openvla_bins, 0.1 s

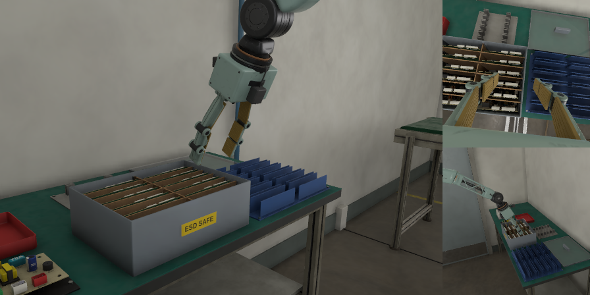R -18 8 957, -32 80 50, 70 -15 70, 99. Base. Camera 1160, 2 -97 -24

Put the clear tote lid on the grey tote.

130 126 140 128 128 128 144 128 128 128
